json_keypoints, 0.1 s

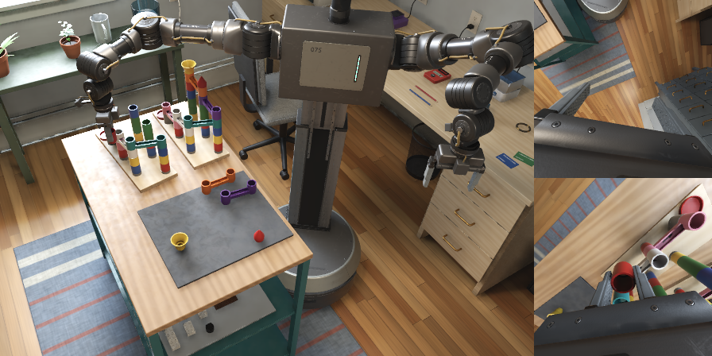R 231 -767 203, 0 0 -100, -97 -23 0, 35. L 539 328 420, 1 0 -100, 0 100 0, 110. Base. Camera 1524 -93 1368, -70 -6 -71, -11 99 3
{"right": {"points": [230.9, -767.3, 323.3, 258.2, -761.0, 203.4, 204.7, -773.6, 203.1]}, "left": {"points": [538.2, 327.9, 540.2, 539.6, 393.3, 420.4, 539.2, 263.3, 420.0]}, "base": [0.0, 0.0, 0.000]}

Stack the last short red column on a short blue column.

{"right": {"points": [176.8, -772.3, 344.4, 199.0, -767.3, 224.4, 154.7, -777.8, 224.5]}, "left": {"points": [537.9, 328.3, 539.4, 539.3, 393.8, 419.6, 538.8, 263.8, 419.1]}, "base": [0.3, 0.0, 0.000]}
